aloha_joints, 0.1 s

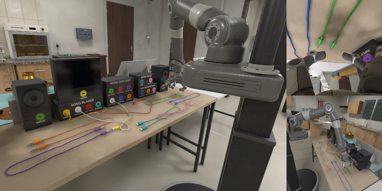R joints 37 62 -21 98 -29 -6 -14, 411 -573 53, 12 -49 -86, 99 8 9, 46, tips 0 -36 158, 30 124 157, 0 34 160, -30 120 161. Torso joints 867. Base. Camera -7 718 437, 47 -82 -32, -86 -51 4
[0.645, 1.077, -0.373, 1.714, -0.508, -0.104, -0.244, 0.30, 0.000, -0.036, 0.158, 0.030, 0.124, 0.157, 0.000, 0.034, 0.160, -0.030, 0.120, 0.161, 0.867, 0.000, 0.000, 0.000]

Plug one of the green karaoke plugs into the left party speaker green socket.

[0.576, 1.106, -0.413, 1.659, -0.434, 0.042, -0.177, 0.30, 0.000, -0.036, 0.159, 0.030, 0.124, 0.157, 0.000, 0.034, 0.160, -0.030, 0.126, 0.155, 0.867, 0.000, 0.000, 0.000]
